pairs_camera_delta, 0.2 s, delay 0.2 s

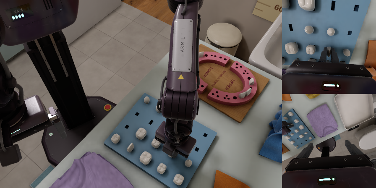R -220 106 536, 2 57 82, -87 41 -27, 110. L 100 186 834, 1 57 82, 82 46 -33, 13. Base. Camera 831, -1 -57 -82

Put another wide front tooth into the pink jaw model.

R: position x=+0 y=+0 z=+0 | L: position x=+0 y=-10 z=-15 grip=-13 | base forward=+0 left=+0 turn_left=+0.0
